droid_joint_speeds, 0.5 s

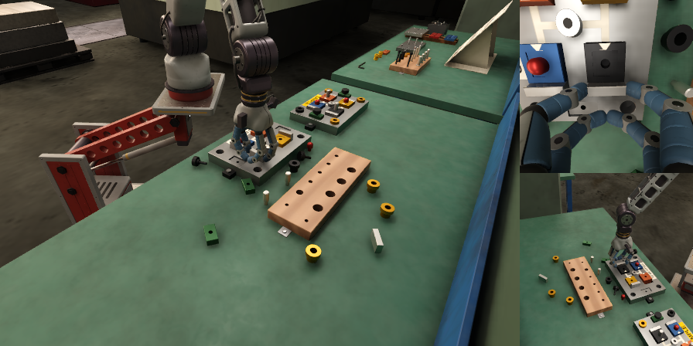R joints 59 29 118 -1 33 -22, 526 -409 51, -1 0 -100, 81 -59 -1, 41, tips 19 -28 146, 18 30 147, -18 7 142, -18 -7 141. Torso joints 414. Base. Camera 553 -1070 503, -1 79 -61, 100 3 2

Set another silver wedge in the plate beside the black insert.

[-0.01, -0.07, -0.13, 0.02, 0.19, -0.12, 0.52, 0.000, -0.025, 0.000, 0.000, 0.022, -0.001, 0.000, 0.045, 0.008, 0.000, -0.045, 0.008, 0.000, 0.000, 0.000, 0.000]
